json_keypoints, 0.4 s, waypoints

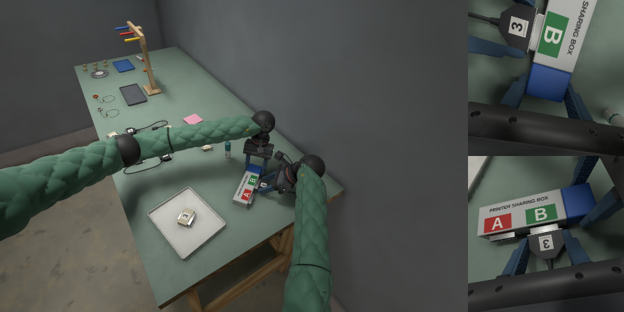R 803 368 23, -46 51 -73, 75 66 -1, 53. L 819 455 19, -19 -17 -97, -68 73 0, 57. Camera 415 -72 748, 35 61 -71, 88 -48 2
{"right": {"points": [858.3, 307.2, 110.3, 775.8, 343.7, 23.2, 830.3, 392.1, 22.4]}, "left": {"points": [841.0, 476.3, 134.6, 792.3, 483.3, 18.6, 845.0, 427.2, 18.6]}}

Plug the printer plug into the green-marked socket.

{"right": {"points": [856.7, 311.4, 108.8, 777.5, 351.0, 21.9, 824.4, 392.9, 21.0]}, "left": {"points": [841.4, 475.7, 134.2, 796.7, 477.1, 18.1, 841.7, 429.3, 18.8]}}
